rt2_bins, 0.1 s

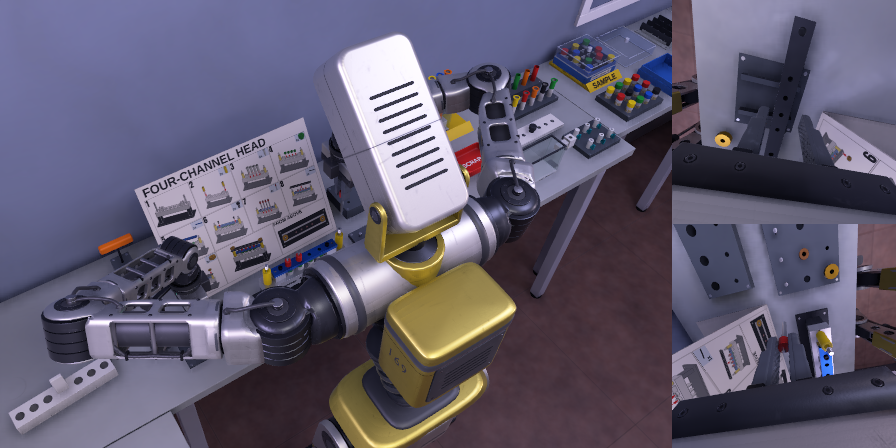R 414 -132 187, 0 0 -100, -100 -3 0, 12. L 365 272 68, 0 0 -100, 100 3 0, 38. Base. Camera -383 428 1216, 54 -37 -76, -53 -84 3

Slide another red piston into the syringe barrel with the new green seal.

0 120 144 131 128 128 128 254 128 128 128 128 128 128 167 128 128 128
